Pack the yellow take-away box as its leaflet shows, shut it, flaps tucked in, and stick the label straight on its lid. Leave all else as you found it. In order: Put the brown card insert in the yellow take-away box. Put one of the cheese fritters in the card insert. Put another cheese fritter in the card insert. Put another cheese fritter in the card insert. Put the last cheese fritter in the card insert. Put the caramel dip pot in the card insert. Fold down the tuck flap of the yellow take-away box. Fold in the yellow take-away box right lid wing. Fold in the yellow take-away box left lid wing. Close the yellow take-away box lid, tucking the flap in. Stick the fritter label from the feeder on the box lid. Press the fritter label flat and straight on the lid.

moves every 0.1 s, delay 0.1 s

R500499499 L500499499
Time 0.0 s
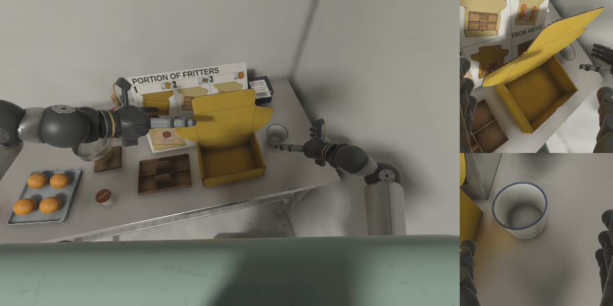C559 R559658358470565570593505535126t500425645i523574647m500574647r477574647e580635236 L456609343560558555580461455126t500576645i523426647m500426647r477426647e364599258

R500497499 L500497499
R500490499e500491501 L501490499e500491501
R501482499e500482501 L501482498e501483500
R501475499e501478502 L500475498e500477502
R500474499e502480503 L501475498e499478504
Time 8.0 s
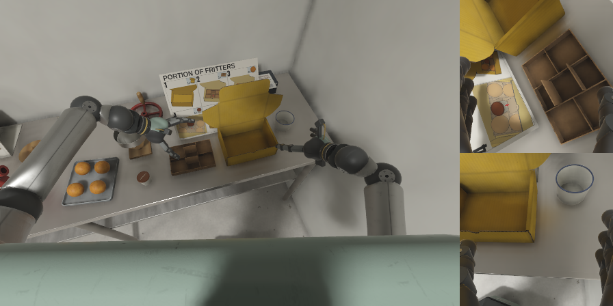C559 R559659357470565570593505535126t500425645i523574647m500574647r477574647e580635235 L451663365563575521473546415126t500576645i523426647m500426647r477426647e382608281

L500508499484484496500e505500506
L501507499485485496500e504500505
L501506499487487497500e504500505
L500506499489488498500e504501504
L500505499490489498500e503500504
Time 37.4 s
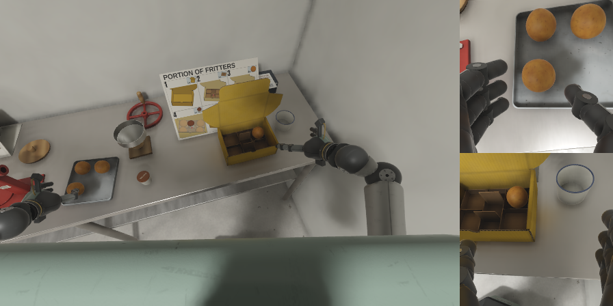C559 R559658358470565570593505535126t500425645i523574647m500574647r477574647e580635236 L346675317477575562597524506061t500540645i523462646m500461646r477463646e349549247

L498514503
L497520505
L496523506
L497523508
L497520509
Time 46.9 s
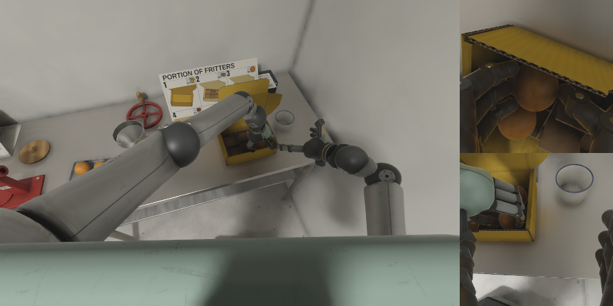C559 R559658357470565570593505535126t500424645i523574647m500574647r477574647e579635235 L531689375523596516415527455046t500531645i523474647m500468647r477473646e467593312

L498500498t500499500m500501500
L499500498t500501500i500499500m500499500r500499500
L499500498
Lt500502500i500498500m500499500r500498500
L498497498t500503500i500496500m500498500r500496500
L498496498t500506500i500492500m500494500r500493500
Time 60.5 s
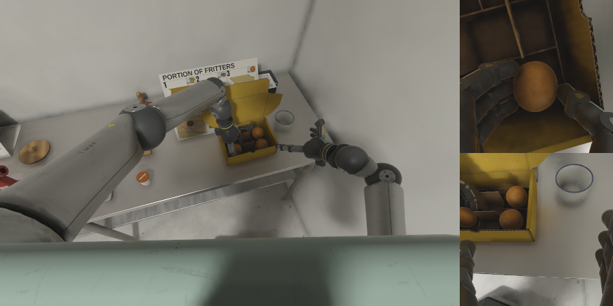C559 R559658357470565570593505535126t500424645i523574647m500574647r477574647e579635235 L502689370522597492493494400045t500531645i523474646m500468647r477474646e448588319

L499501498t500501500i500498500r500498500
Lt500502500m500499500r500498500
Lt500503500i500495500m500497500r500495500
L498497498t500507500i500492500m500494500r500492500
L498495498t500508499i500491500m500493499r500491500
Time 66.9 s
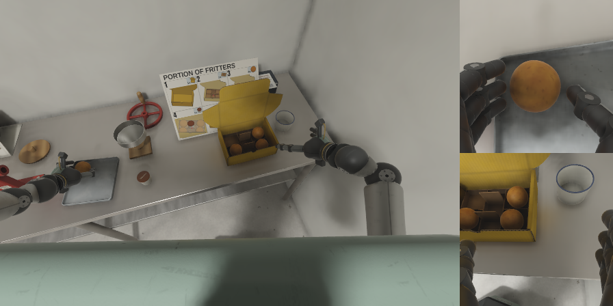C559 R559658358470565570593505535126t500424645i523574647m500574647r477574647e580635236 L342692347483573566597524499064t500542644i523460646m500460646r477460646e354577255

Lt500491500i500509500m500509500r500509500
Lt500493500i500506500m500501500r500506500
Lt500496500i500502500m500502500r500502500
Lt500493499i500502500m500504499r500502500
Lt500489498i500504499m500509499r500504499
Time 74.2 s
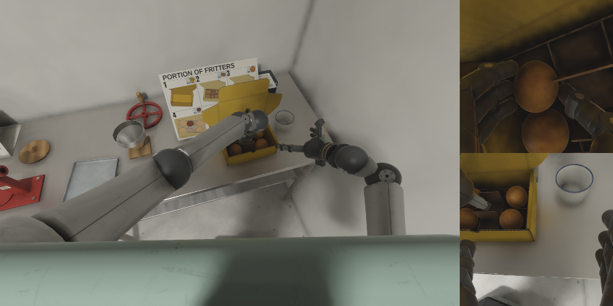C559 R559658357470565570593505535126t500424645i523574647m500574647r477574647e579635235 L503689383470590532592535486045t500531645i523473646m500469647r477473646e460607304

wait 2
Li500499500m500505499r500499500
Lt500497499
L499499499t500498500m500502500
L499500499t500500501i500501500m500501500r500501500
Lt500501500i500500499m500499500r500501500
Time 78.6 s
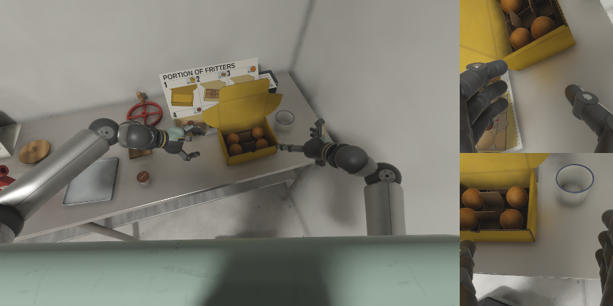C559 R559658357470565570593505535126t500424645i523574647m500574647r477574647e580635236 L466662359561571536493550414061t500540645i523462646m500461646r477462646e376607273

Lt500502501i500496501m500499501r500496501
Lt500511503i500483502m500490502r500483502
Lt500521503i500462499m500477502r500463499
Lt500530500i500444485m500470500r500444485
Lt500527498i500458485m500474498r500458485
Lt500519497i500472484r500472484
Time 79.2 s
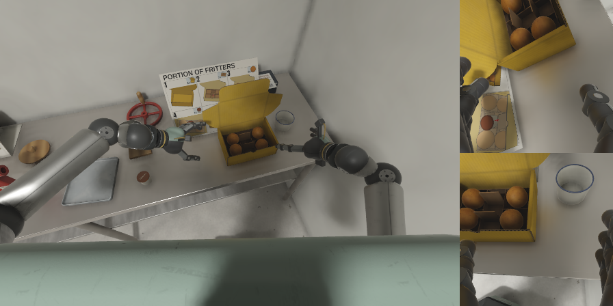C559 R559658357470565570593505535126t500424645i523574647m500574647r477574647e580635236 L466662359561571536493550414108t500562648i523417642m500436649r477417642e376607273

Li500487490r500487490
hold
hold
L490502494502504505500t500497500m500503500
L478504488504508510500t500493500m500507500
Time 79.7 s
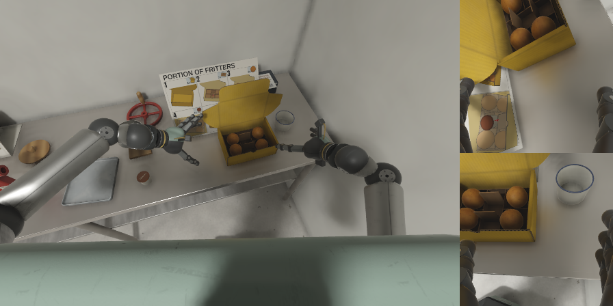C559 R559658357470565570593505535126t500424645i523574647m500574647r477574647e580635236 L465662358561571535492550414126t500576645i523398629m500426647r477398629e376607273

L468506484505510514500t500490500m500510500
L462508480506512518500t500489499m500510499
L460509479506513519500t500491499m500510499
L459509479506514519500t500492500m500510500
L459509479506514519500t500494500m500511500
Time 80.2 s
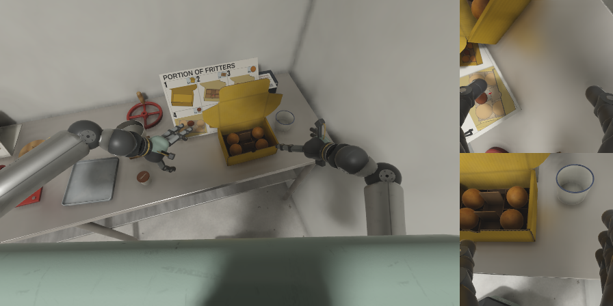C559 R559658357470565570593505535126t500424645i523574647m500574647r477574647e580635236 L446667349544583532458551425103t500562645i523398629m500441646r477397629e367598269

L459509479506514519500t500494500m500511500
L460509479506513519500t500493500m500511500
L459509479506513520500t500492499m500505500
L460510479506514520500t500492499m500504500
L461509480506513518500t500492500
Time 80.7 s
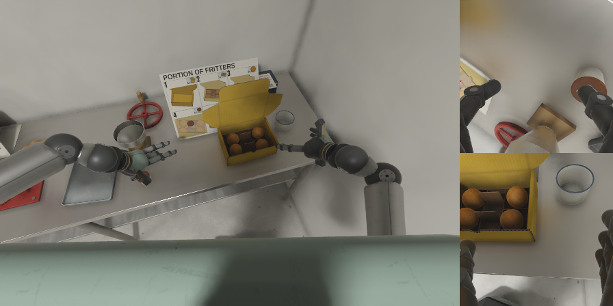C559 R559658357470565570593505535126t500424645i523574647m500574647r477574647e580635236 L422673338521591535424537447081t500553645i523398629m500455647r477397629e359587261

L467508482505511516500t500502500m500503500
L474506485504509513500t500498500i500502502m500511499r500503502
L487502492t500499500i500500501m500501500r500499500
L497500497501501502500t500495500
Lt500498500m500498500r500498499
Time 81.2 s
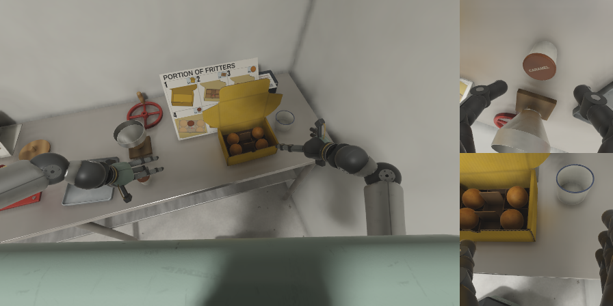C559 R559658358470565570593505535126t500424645i523574647m500574647r477574647e580635236 L408676332506592539410522462072t500549645i523398629m500459646r477398629e354578254

Lt500496500m500498500
hold
Lm500498500
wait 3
L501505503t500497500m500502500
L502512506t500496500m500506500r500501501
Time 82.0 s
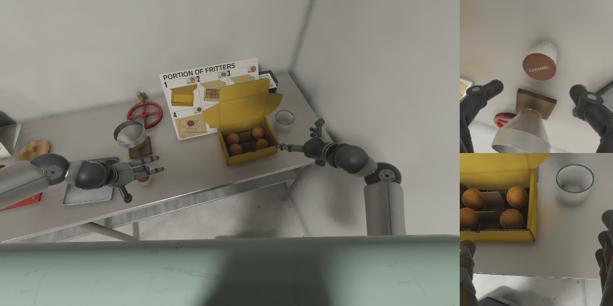C559 R559658358470565570593505535126t500424645i523574647m500574647r477574647e580635236 L408676332506592539410522462070t500545645i523398629m500457646r477397629e354578253

L502518507t500499500m500502500r500501500
L502520506t500498500m500504500e506514506
L502521505t500499500m500498500r500499499
L501520503t500499500r500496496
L501516501t500500499r500496496
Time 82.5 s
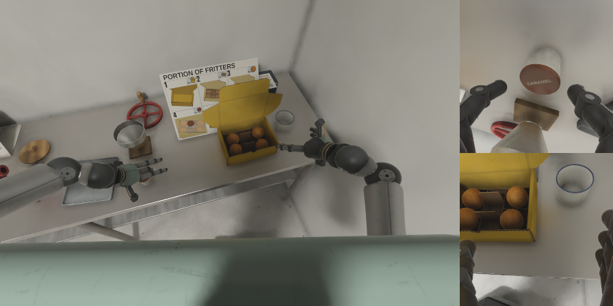C559 R559658358470565570593505535126t500424645i523574647m500574647r477574647e580635236 L409686336506592539410522462064t500543645i523398629m500461646r477401632e357586256

L501511501t500501500
L501505500r500498498
hold
Lr500498498
hold
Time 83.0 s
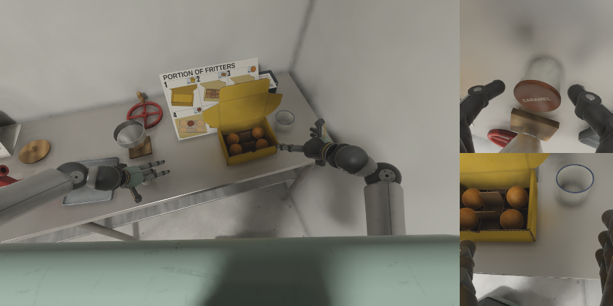C559 R559658358470565570593505535126t500424645i523574647m500574647r477574647e580635236 L409692336506592539410522462067t500543645i523398629m500459646r477401633e359589256

Lt500498500m500502500r500496497
Lt500495500m500505500
Lt500491500m500509500
Lt500489500m500511500
Lt500488500m500511500
Lt500497500m500504500r500501500
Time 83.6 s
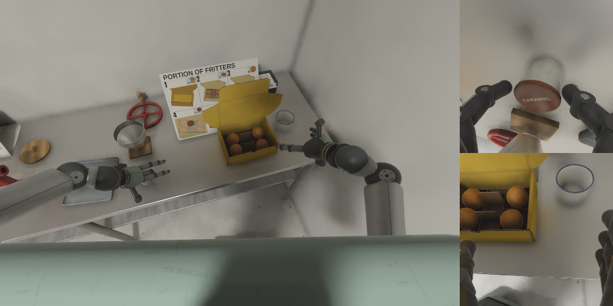C559 R559658358470565570593505535126t500424645i523574647m500574647r477574647e580635236 L409692336506592539410522462047t500534645i523398629m500469646r477398629e359589256

Lt500495499i500503503m500508498r500503503
Lt500492498i500506505m500514496r500506505
L500497499t500491498i500506505r500506505
L500485499t500489498i500506505m500515497r500506505
L502472500i500506505r500506505
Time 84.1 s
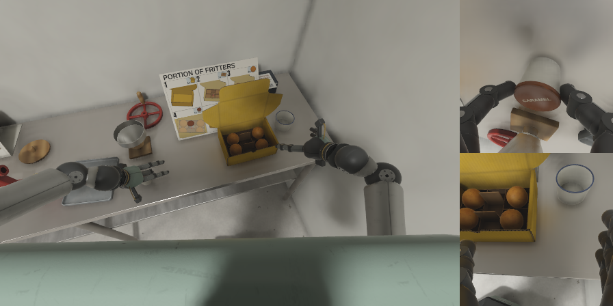C559 R559658358470565570593505535126t500424645i523574647m500574647r477574647e580635236 L409689336506592539410522462044t500533645i523404634m500471646r477404635e358588256

L507464501i500507505r500507505
L515463503
L529473509
L544485516500501500500i500504502r500505503
L552489521i500504503r500505503
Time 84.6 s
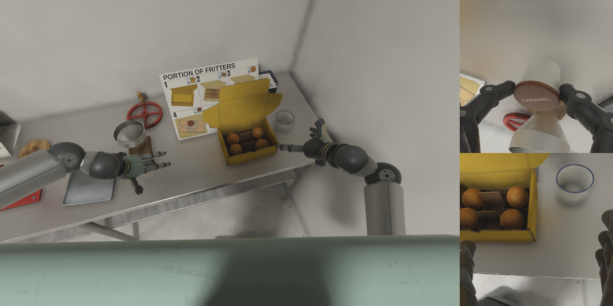C559 R559658358470565570593505535126t500424645i523574647m500574647r477574647e580635236 L421674340507592540410523463043t500532645i523411640m500471646r477412640e360590263

L552489521i500505503r500505503
L552490520e536526542
L551490520i500500499r500503501
L550491519i500500499
L551492519i500502501r500502501e541510542
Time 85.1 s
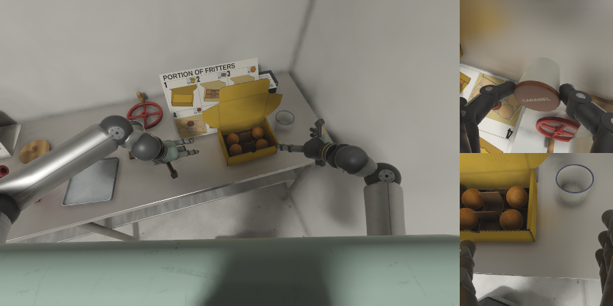C559 R559659357470565570593505535126t500424645i523574647m500574647r477574647e580635236 L446670351507592540410523463043t500532645i523416642m500471646r477417643e376602280

L550492519i500505503r500503501e538495547
L551492520e538485549
L550493519e540483544
L550493519i500501500r500502501e542482539
L551495519e544487532
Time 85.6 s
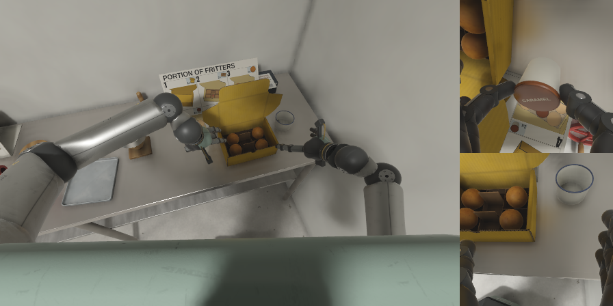C559 R559659357470565570593505535126t500424645i523574647m500574647r477574647e579635235 L474666361506592540410522463043t500532645i523420645m500471646r477421644e398599304

L550496519
L551498518500501499500i500502500
L550500517
L549504516
L546506515
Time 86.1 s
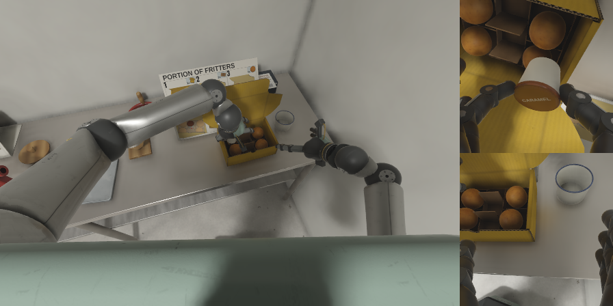C559 R559658357470565570593505535126t500424645i523574647m500574647r477574647e579635235 L502666372507592539409522464043t500532645i523423645m500471646r477422645e424595316

L540507512
L530508508
L515504503
hold
L498499499
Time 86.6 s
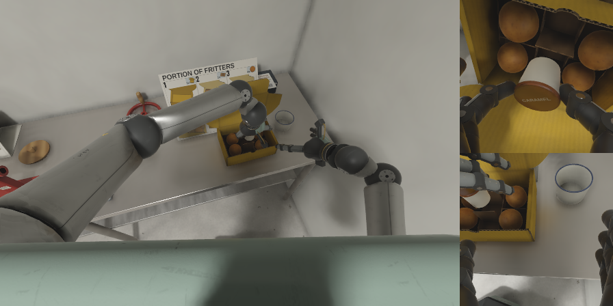C559 R559659357470565570593505535126t500424645i523574647m500574647r477574647e578635235 L518670377507592539409522464043t500532645i523423645m500471646r477422645e444593317

hold
hold
L498502502
L497505505
L497507507
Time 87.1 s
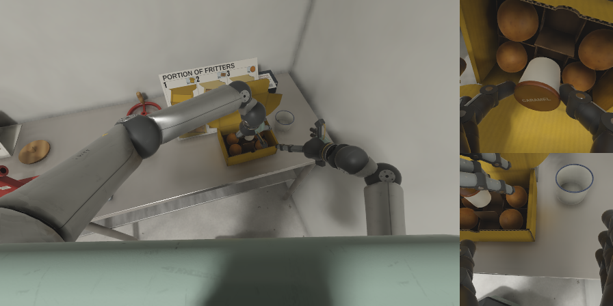C559 R559658357470565570593505535126t500424645i523574647m500574647r477574647e579635235 L518671378507592539409523464043t500532645i523423645m500471646r477422645e444593317

L496509507500499501500
L497511504
L499512501
L499514499
L499515498
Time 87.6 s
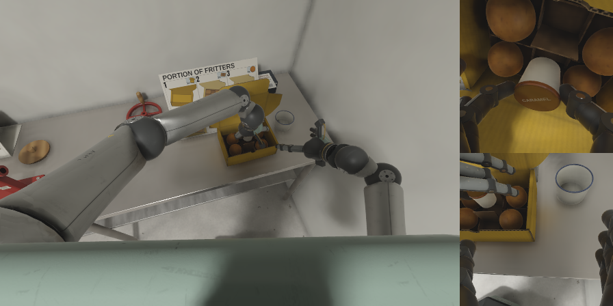C559 R559658357470565570593505535126t500424645i523574647m500574647r477574647e579635235 L517677381506592539410522463043t500532645i523423645m500471646r477422645e447594317

L499517498
L499518499
L499517499
L499516498
L498511498
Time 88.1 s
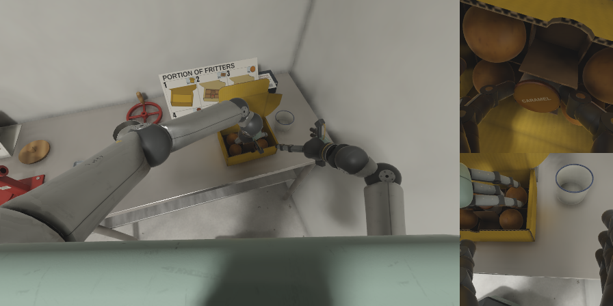C559 R559658357470565570593505535126t500424645i523574647m500574647r477574647e579635235 L518687381506592539410522463043t500532645i523423645m500471646r477422645e450597314

L498507499
L499503499
hold
hold
hold
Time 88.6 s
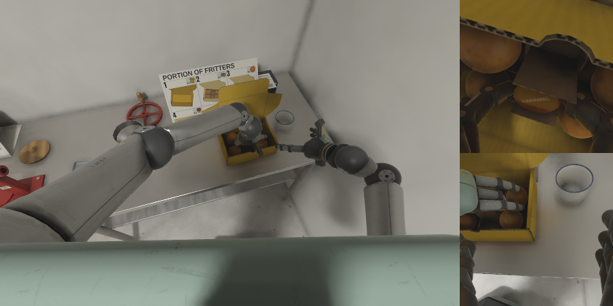C559 R559658357470565570593505535126t500424645i523574647m500574647r477574647e579635235 L517690381506592540410522463043t500532645i523423645m500471646r477422645e451598314

hold
hold
hold
hold
hold
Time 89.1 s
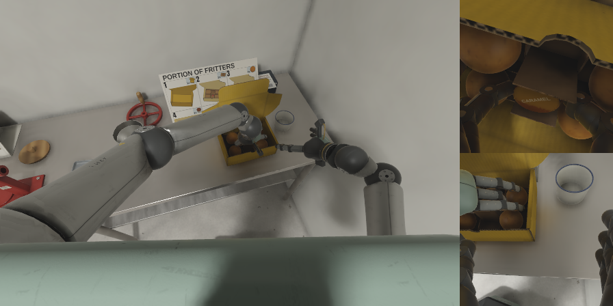C559 R559658357470565570593505535126t500424645i523574647m500574647r477574647e579635235 L517690381506592540410522463043t500532645i523423645m500471646r477422645e451598314

hold
hold
hold
hold
hold
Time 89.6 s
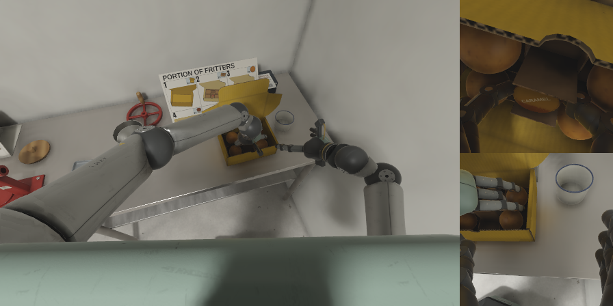C559 R559658357470565570593505535126t500424645i523574647m500574647r477574647e579635235 L517690381506592540410522463043t500532645i523423645m500471646r477422645e451598314

hold
hold
hold
R507496496501497499500t500503500i500498500m500498500r500498500 L498500499t500494499m500509498
R515492493501493497500t500507500i500494500m500494500r500494500 L498499499t500499500m500502500
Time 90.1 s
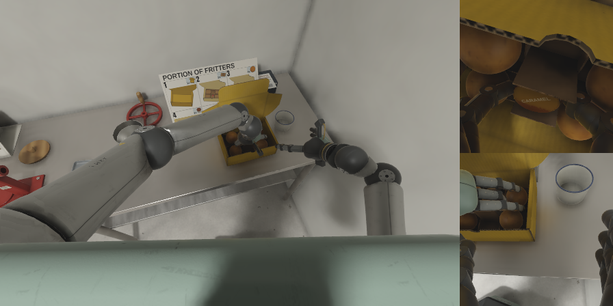C559 R560658357469565570593504537126t500425645i523573647m500573647r477573647e580635235 L518690381506592539410522463043t500532645i523423645m500471646r477422645e451598314

R523489491502490496500t500510500i500491500m500491500r500491500 L499498499t500501500m500499500
R527487490502488495500t500511500i500490500m500490500r500490500 L499497499
R528487488502487495500t500510500i500490500m500490500r500490500e539481502 L499497499t500502500
R528487488502488495500t500508500i500489500m500489500r500489500e545474499 L499496499t500502500m500500499
R528487488502488495500t500506500i500489500m500489500r500489500e545471497 L498495499t500505500i500497499m500496500r500497498
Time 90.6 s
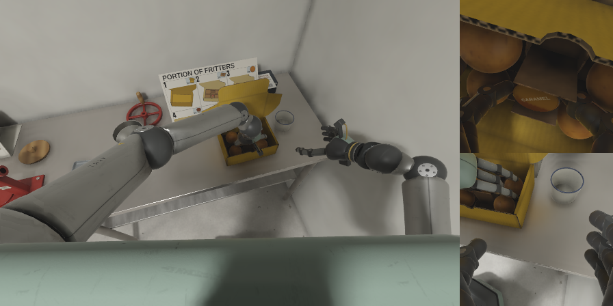C559 R573652352462565565584496554104t500438645i523560647m500560647r477560647e595629235 L517690381506592539410522463047t500533645i523423645m500469647r477422645e450598313

R528486489502487495500t500505500i500489500m500489500r500489500e542468498 L498494499t500507500i500487493m500493500r500487493
R523489491502489496500t500506500i500489500m500489500r500489500e531473500 L499484499t500505500i500483491m500495500r500484491
R517491493502492497500t500507500i500489500m500489500r500489500 L499472499r500484490
R509494495501495498500t500508500i500489500m500489500r500489500 L498465497t500501500i500487491r500487491
Rt500509500i500489500m500489500r500489500 L496463494i500491493r500491493
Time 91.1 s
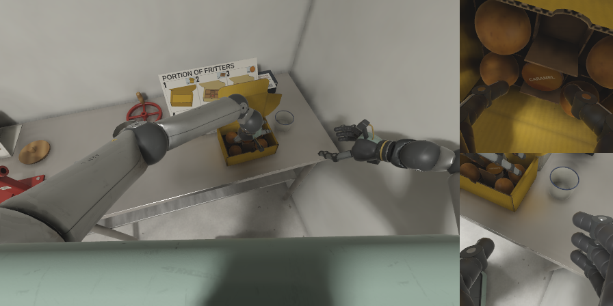C559 R585647347455567559572487569080t500446646i523543647m500543647r477543647e613615233 L517681381506592540410522463058t500539645i523406636m500463646r477406636e447596315

Rt500510500i500488500m500488500r500488500 L493466487i500493494r500494495
Rt500510500i500488500m500488500r500488500 L489471478
Rt500510499i500493499m500493499r500493499 L484475467i500498498
Rt500509499i500495499m500495499r500495499 L480476460500500500500e476501500
Rt500510500i500496500m500496500r500496500 L479477458e476487507
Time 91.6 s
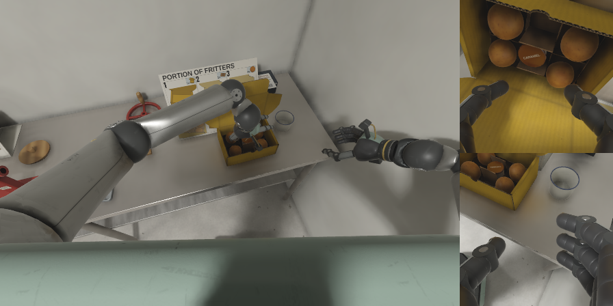C559 R585647347454567559571487569052t500459645i523529647m500529647r477529647e614614233 L512664369507591540410523463058t500539645i523398630m500463646r477398630e437597316

R499499499t500511500 L479476458e477465517
Rt500502500i500499500m500499500r500499500 L479477457e480447522
Rt500508498i500494499m500494499r500494499 L479479458e485443520
Rt500502500i500499500m500499500r500499500 L481482463e491452514
Rt500505500 L484487472e495466508
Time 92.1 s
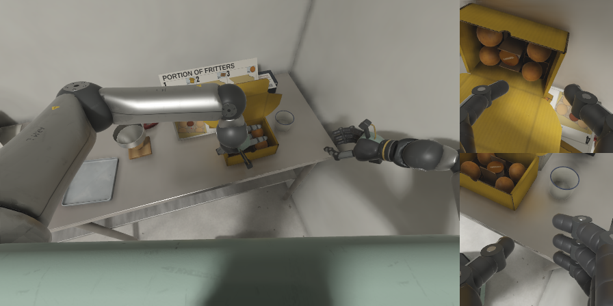C559 R586647347454567559571487569036t500470644i523523646m500523646r477523646e614614234 L500651346507591541410523464058t500539645i523398629m500463646r477398629e424573325

Rt500501500i500501500m500501500r500501500 L490493483e498481504
Rt500511497i500495498m500495498r500495498 L496498493
Rt500501500i500501500m500501500r500501500
Rt500501500i500501500m500501500r500501500
Rt500498501i500503501m500503501r500503501
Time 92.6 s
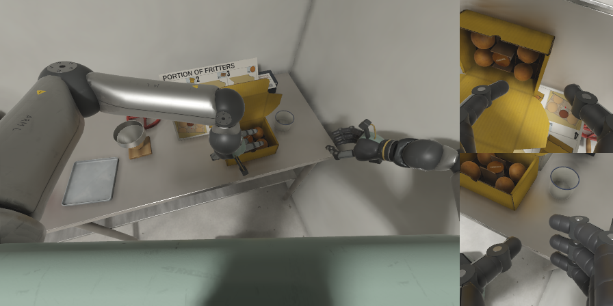C559 R586647347454567559571487569031t500474644i523523646m500523646r477523646e614614234 L497650342506592540410522463058t500539645i523398629m500463646r477398629e423568326

Rt500499501
R498498497
R498498497 L498500498
hold
hold
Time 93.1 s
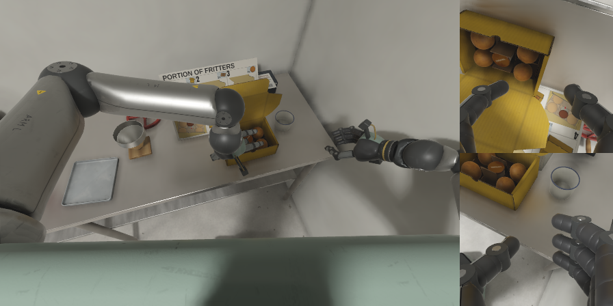C559 R585647347454567559571487569034t500473645i523524646m500524646r477524646e614614233 L497650342506592539410522463058t500539645i523398629m500463646r477398629e423568326

L499499499
hold
B502500501
B510502505
B523504512
B535505517
B541506520
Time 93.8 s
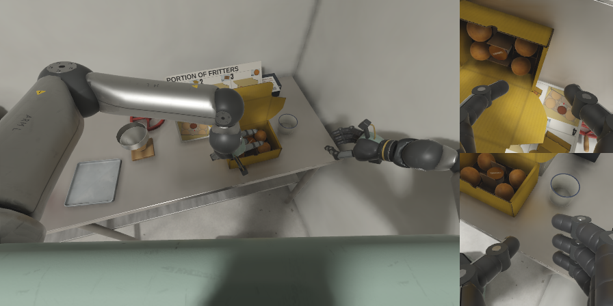C558 R585646348454566559571487569034t500473645i523524646m500524646r477524646e614614234 L497649343506591540410522464058t500539645i523398629m500463646r477398629e423568328

B542507521
B539507520
B530505515
B517503509
hold
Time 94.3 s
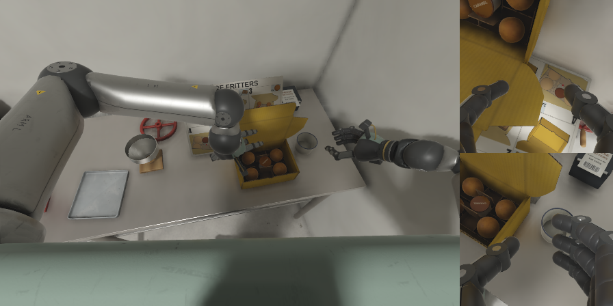C559 R586647345455567558571488569034t500473645i523524646m500524646r477524646e615614229 L497650340506592539410522463058t500539645i523398629m500463646r477398629e424568323

hold
hold
hold
hold
hold
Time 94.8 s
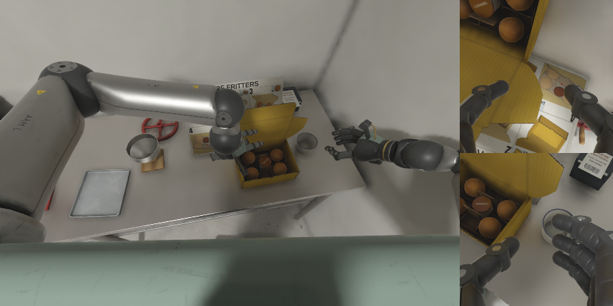C559 R585647347454567559571487569034t500473645i523524646m500524646r477524646e614614234 L497650342506592539410522463058t500539645i523398629m500463646r477398629e423568326

hold
hold
hold
hold
Lt500501501i500501501m500499501r500501501
